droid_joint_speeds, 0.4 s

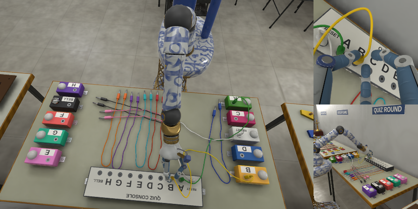R joints 14 51 11 88 -40 -8 114, 769 -29 115, 75 10 -65, 13 -99 0, 23, tips 0 -19 146, 17 10 146, -17 10 147. Torso joints 530. Base. Camera 858 -104 844, -49 -1 -87, -8 100 3

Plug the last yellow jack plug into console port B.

[-0.02, 0.02, -0.01, -0.03, 0.01, 0.00, 0.00, 0.92, 0.000, 0.014, 0.001, -0.010, -0.006, 0.001, 0.004, 0.001, 0.001, 0.000, 0.000, 0.000, 0.000]
